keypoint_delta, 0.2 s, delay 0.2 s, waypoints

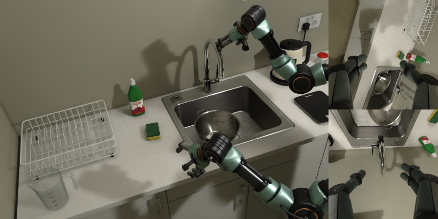R 214 708 1301, -29 77 57, -92 -6 -38, 79, tips 0 -49 146, 12 48 147, -12 47 147. L -15 911 820, -44 75 49, -47 -66 59, 74, tips 0 47 145, 12 -45 146, -12 -45 147. Camera 2021, -7 62 78, 99 10 0

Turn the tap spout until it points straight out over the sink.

R501497501504500501496499496t500500500i500500500m500500500 L500500501498496503503502497t500500500i500501500m500500500
